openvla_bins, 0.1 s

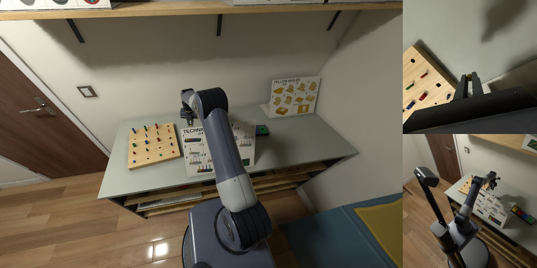R -73 -65 903, 0 65 76, 100 4 -3, 12. Base. Head -9 49. Camera 1598, 0 -65 -76

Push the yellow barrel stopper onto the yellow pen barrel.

146 122 129 128 128 126 0 128 128 128 128 128
